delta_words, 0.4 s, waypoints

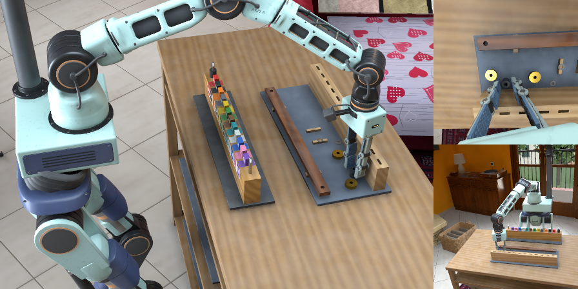R 324 1124 1288, 0 100 0, -44 0 90, 30. Base. Camera 1169, -1 63 77, 100 1 0

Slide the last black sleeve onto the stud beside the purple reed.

R down 8 tipaway 0 B500500500
